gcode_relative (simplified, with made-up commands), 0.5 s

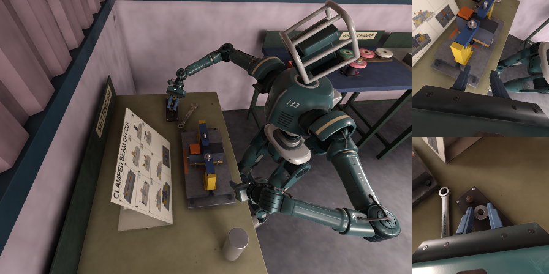R 492 -460 45, 50 51 -70, 71 -70 0, 31. L 409 206 185, -1 -72 -70, -100 1 0, 44. Base. Camera 712 516 896, -29 -60 -75, -92 38 5

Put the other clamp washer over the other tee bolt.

T1 G91 G1 X3.9 Y81.2 Z52.9 A-0.2 B0.1 C6.8 S0.0
